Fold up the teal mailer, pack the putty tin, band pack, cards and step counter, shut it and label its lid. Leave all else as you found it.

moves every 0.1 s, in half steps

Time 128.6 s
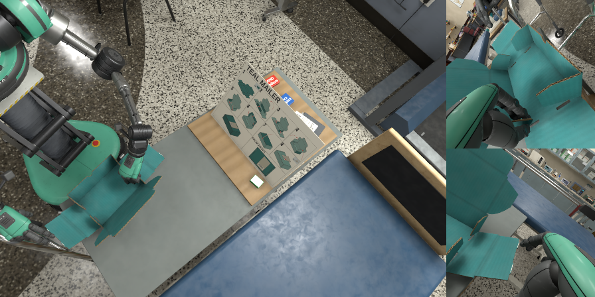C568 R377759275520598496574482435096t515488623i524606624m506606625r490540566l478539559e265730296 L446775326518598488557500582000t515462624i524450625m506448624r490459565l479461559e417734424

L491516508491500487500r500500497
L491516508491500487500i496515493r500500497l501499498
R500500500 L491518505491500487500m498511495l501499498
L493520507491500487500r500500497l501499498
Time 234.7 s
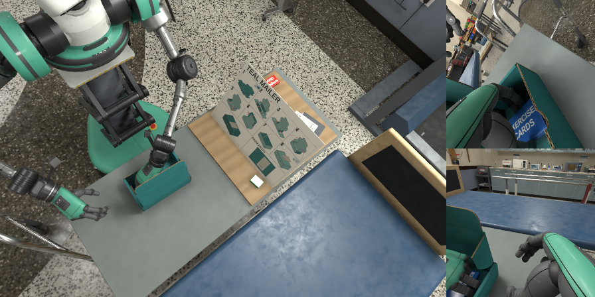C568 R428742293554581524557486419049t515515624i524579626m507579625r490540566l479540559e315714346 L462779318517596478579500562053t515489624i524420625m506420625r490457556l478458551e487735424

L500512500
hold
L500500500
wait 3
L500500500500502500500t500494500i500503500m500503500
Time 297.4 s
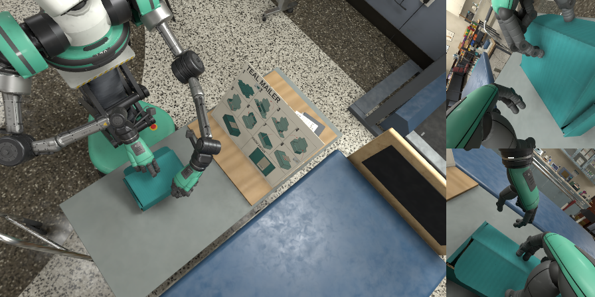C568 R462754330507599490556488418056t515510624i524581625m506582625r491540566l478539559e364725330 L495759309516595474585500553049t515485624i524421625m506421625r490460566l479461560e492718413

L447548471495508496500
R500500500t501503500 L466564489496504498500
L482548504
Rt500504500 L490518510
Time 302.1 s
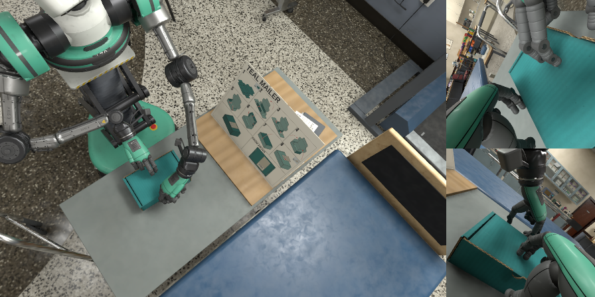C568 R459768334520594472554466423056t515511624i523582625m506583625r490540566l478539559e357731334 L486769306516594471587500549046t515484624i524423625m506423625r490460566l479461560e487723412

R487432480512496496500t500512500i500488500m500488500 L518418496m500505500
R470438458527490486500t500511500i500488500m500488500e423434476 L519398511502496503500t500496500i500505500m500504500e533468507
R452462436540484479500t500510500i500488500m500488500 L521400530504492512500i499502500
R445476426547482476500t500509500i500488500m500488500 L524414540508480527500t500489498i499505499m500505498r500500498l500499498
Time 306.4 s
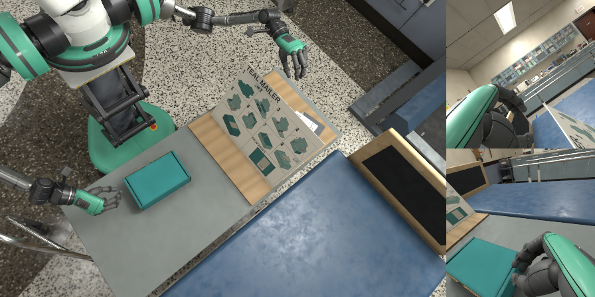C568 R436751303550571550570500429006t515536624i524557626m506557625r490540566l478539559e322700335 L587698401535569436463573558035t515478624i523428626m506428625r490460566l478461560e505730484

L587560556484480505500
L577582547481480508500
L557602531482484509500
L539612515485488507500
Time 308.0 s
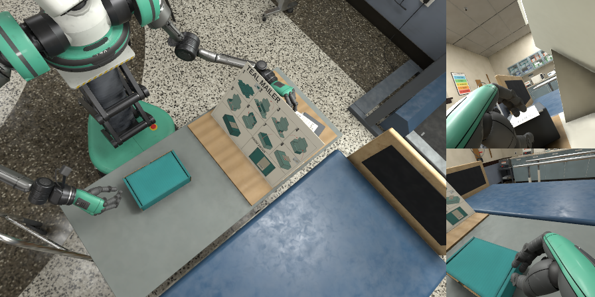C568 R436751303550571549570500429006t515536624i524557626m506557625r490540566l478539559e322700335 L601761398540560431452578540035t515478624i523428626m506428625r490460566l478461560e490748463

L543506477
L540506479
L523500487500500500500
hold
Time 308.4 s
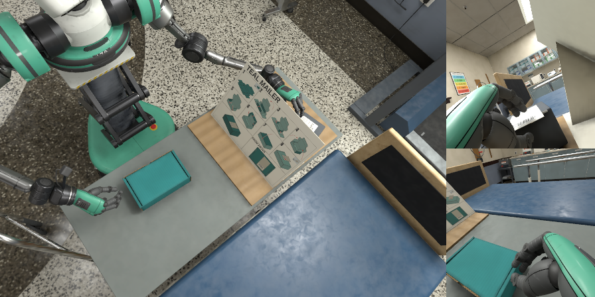C568 R436751303550571550570500429006t515536624i524557626m506557625r490540566l478539559e322700335 L607762394540560431452578540035t515478624i523428626m506428625r490460566l478461560e498741457

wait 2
L500500500
hold
Lt500494500i500506500m500505500
hold
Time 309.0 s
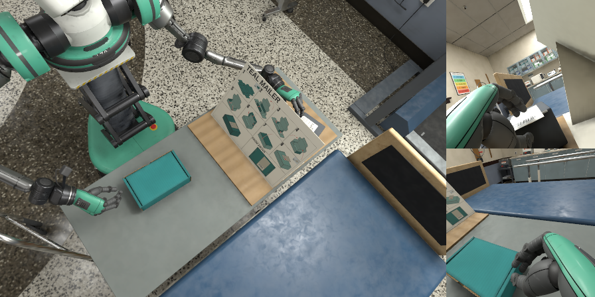C568 R436751303550571550570500429006t515536624i524557626m506557625r490540566l478539559e322700335 L607762394540560431452578540033t515477624i523429626m506429625r490460566l478461560e498741457

Li500507500m500505500
L500500500t500495500i500507500m500505500
Li500507500m500505500
Lt500496500i500507499m500505500
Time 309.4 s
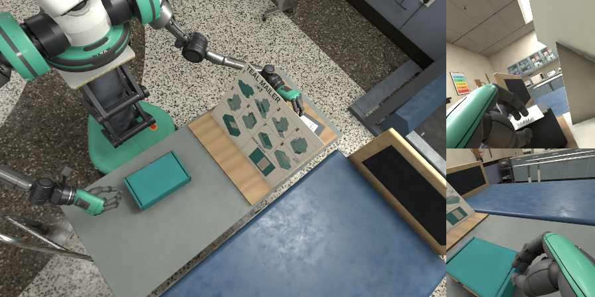C568 R436751303550571550570500429006t515536624i524557626m506557625r490540566l478539559e322700335 L607762394540560431452578540018t515470624i523438626m506436625r490460566l478461560e498741457

Lt500496500i500507499m500505500
Lt500496500i500506500m500505500
Lt499495500i500505500m500505500
Lt499495500i500505500m500505500
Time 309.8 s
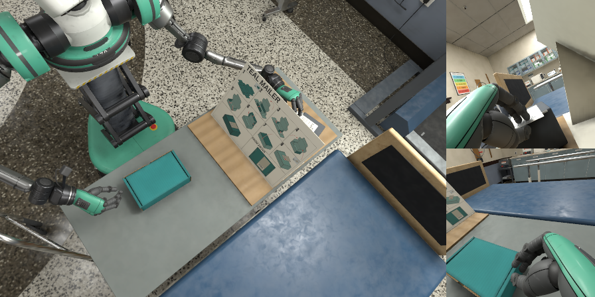C568 R436751303550571550570500429006t515536624i524557626m506557625r490540566l478539559e322700335 L607762394540560431452578540006t515465625i524446626m506442626r490460566l478461560e498741457

Lt500495500m500501500
Lt500497499i500501499m500502499
Lt501493497i499503498m500504497r500500498l500500498
Lt501489496i498505498m500506497r500500497l501500497
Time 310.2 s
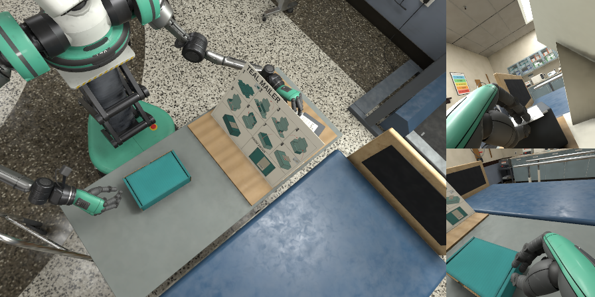C568 R436751303550571550570500429006t515536624i524557626m506557625r490540566l478539559e322700335 L607762394540560431452578540003t515463624i524447625m506442626r490460566l478461559e498741457

Lm500507497
Lt501492497i499506498r500500497l501499497
R500500500 Lr500500497
Li499506497l500500498
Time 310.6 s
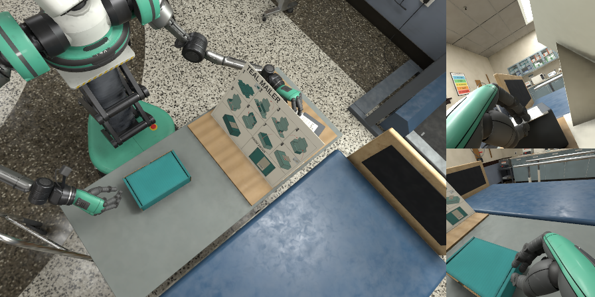C568 R436751303550571550570500429006t515536624i524557626m506557625r490540566l478539559e322700335 L607761394540560431452578540001t515461623i524448625m507443625r490460562l479460556e498741457

Lr500500497l500500498
L497492502i498505498l500500498
L493472508r500499497l500499498
L492454509
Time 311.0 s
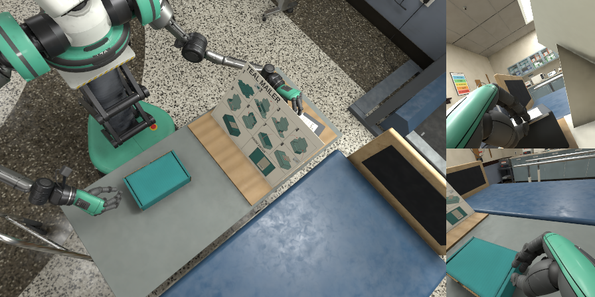C568 R436752303550571550570500429006t515536624i524557626m506557625r490540566l478539559e322700335 L607759394540560431452578540000t515460623i523448625m507446624r490460559l479460553e497742458

L495444506t501496499i499505498m499502499l500499498
L502442499t501498500i499504499m499500500r499499499
L508444494l500499499
L518440491m500501500r500499499
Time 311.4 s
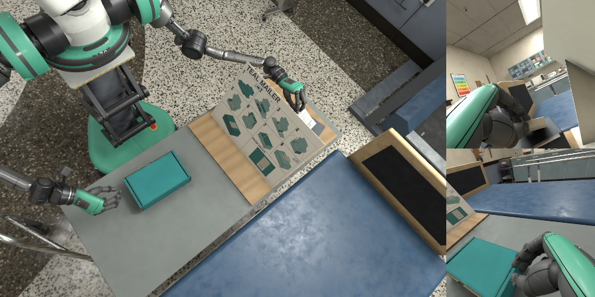C568 R436751303550571550570500429006t515536624i524557626m506557625r490540566l478539559e322700335 L607747395540561431452578540000t515460623i523449625m506446624r490458557l478459551e498742461

L534428489t501496499r500499499
L538422500m500502499
L532418521t501495499m500503499
L520436525t501496499m500502499r500499500
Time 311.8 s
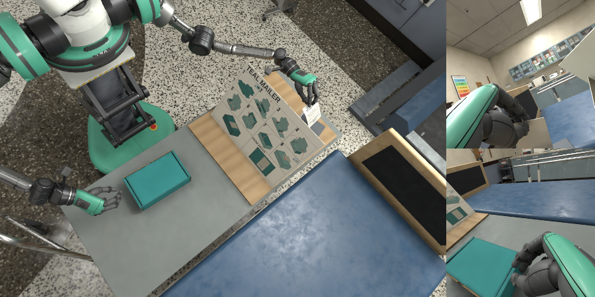C568 R436751303550571550570500429006t515536624i524557626m506557625r490540566l478539559e322700335 L614732395540561431451578540000t515460624i523450625m506446625r490458556l478458551e505734462

L508466514i500504499
L501492504t501495498
hold
hold
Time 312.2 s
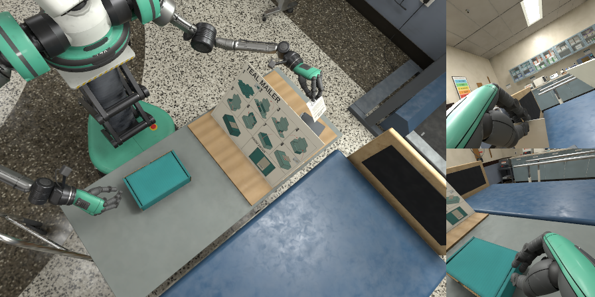C568 R436751303550571550570500429006t515536624i524557626m506557625r490540566l478539559e322700335 L615727397540560431452578540000t515460623i524450625m506446625r490457556l478458551e507733463

hold
hold
hold
hold
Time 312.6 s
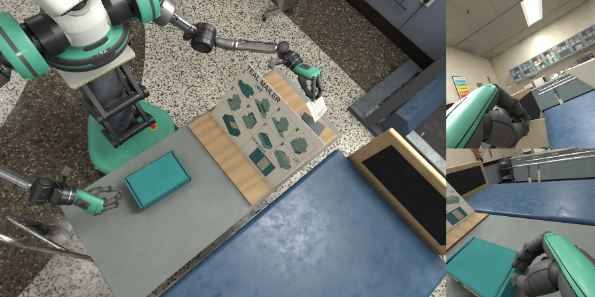C568 R436751303550571550570500429006t515536624i524557626m506557625r490540566l478539559e322700335 L615727397540560431452578540000t515461623i524450625m506446624r490457556l478458551e507733463

L491454507500502500500
L482406516500504500500
L475384520500506500500
L468388515500506500500t501494499i499504498e515474539
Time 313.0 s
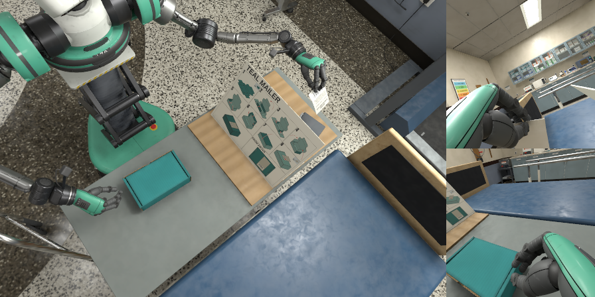C568 R436751303550571550570500429006t515536624i524557626m506557625r490540566l478539559e322700335 L612712400538561430453578541000t515461623i524450625m506446624r490457556l478458551e508730468

L454396503500506500500
L437408491500506500500
L421422480498506501500t501494498i498505498m500503499
L412432472498506501500t501493498r500500499
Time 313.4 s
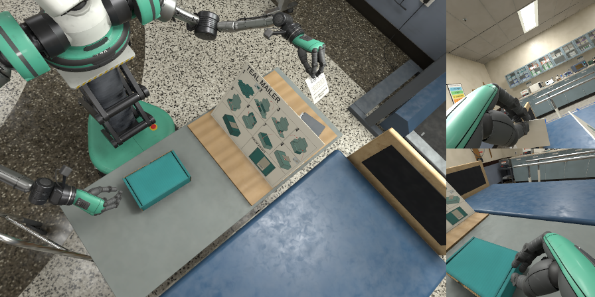C568 R436751303550571550570500429006t515536624i524557626m506557625r490540566l478539559e322700335 L599692398535561429454578543000t515460624i524450625m506446625r490457556l478458551e509728475

L405454460500506500500t501492497i498506497m500504498
L402476449500506500500
L400492443500506500500i498507497
L400498441498506501500m500504499
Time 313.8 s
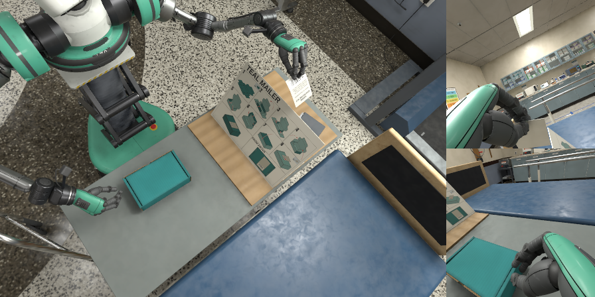C568 R436751303550571550570500429006t515536624i524557626m506557625r490540566l478539559e322700335 L578685388533561428456578545000t515460624i523450625m506446625r490457556l478458551e506732476

L401506438498506501500e477532477
L402512439500506500500e475534474
L405522440500506500500
L406530441
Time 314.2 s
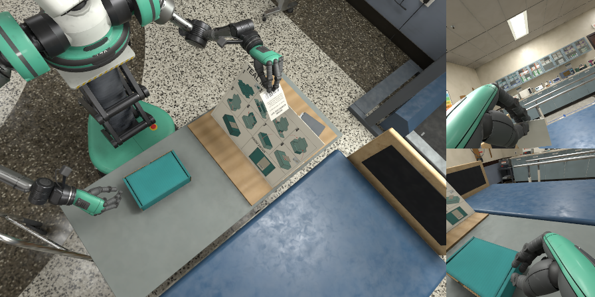C568 R436751303550571550570500429006t515536624i524557626m506557625r490540566l478539559e322700335 L557688375530561426457578546000t514460624i523451625m507447625r490457556l478458551e500739472

L409538442500504500500
L410542440500506500500
L410546440500506500500
L410546440500506500500
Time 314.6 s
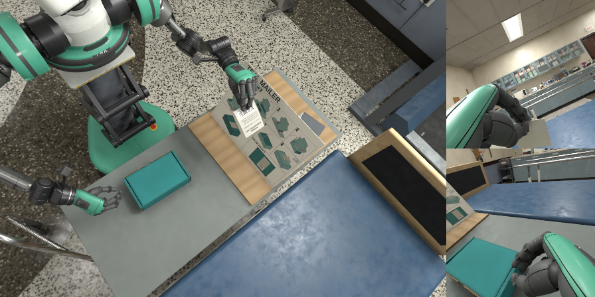C568 R436751303550571550570500429006t515536624i524557626m506557625r490540566l478539559e322700335 L537697362528560425459578548000t514460624i523451625m507447625r490457556l478458551e491747466

L410546443
L410544443500504500500
L409546444500504500500
L408546447500506500500t502491497i499506498
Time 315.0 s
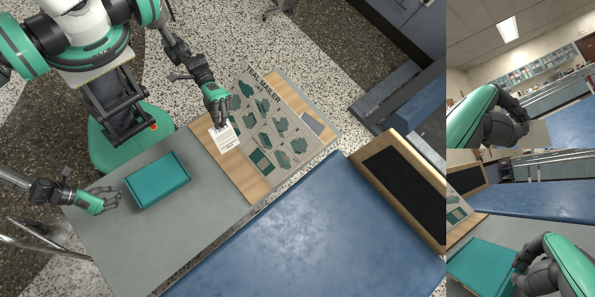C568 R436751303550571550570500429006t515536624i524557626m506557625r490540566l478539559e322700335 L518707350526561425460578549000t514460624i523451625m507447625r490457556l478458551e478754459

L408548450e453518491
L408552453500504500500e478508504
L409552454500506500500e489504509
L408552457500506500500e488502501
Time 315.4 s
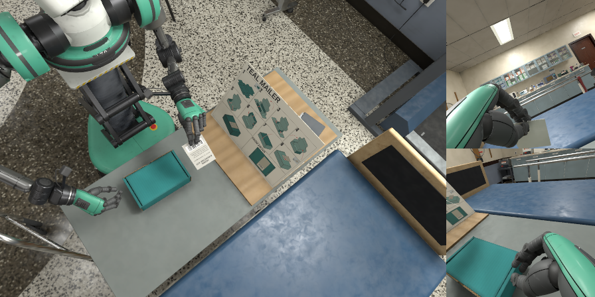C568 R436751303550571550570500429006t515536624i524557626m506557625r490540566l478539559e322700335 L498718339524560424462578550000t515460624i524451625m507447625r490457556l478458551e471757458

L407552459500504500500e489502496
L406552457500504500500e500500490
L409552454500506500500e506496482
L413556454e506496475
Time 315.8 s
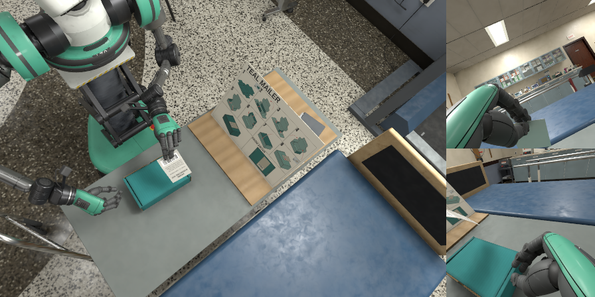C568 R436751303550571550570500429006t515536624i524557626m506557625r490540566l478539559e322700335 L478729330521560423464578551000t515460624i524451625m507447625r490457556l478458551e470757456

L421564450500504500500e507494467
L435566449e510492461
L461542467e506492472
Le504496489
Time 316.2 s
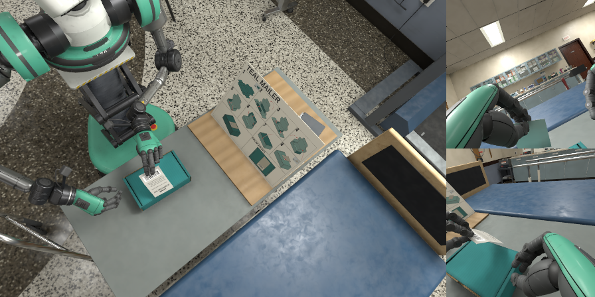C568 R436751303550571550570500429006t515536624i524557626m506557625r490540566l478539559e322700335 L465741320520560423465578552000t515460624i524451625m507447625r490457556l478458551e471755449

L500500500
hold
L501500502500500503500
L501508507491496512500e495502509
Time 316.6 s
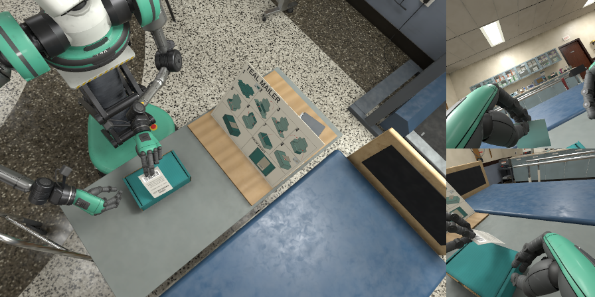C568 R436751303550571550570500429006t515536624i524557626m506557625r490540566l478539559e322700335 L464742320520560423464578552000t515460624i524451625m507447625r490457556l478458551e471755449

L499516511484490522500e488506514
L497518515482488526500e475510517
L495516514484488525500t503491497m499504498e465512517
L496510508489492516500
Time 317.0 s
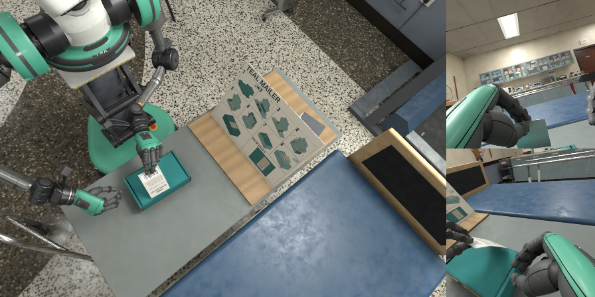C568 R436751303550571550570500429006t515536624i524557626m506557625r490540566l478539559e322700335 L464745322516554417447575539000t515460624i524451625m507447625r490457556l478458551e466757452

L500504503
hold
hold
hold
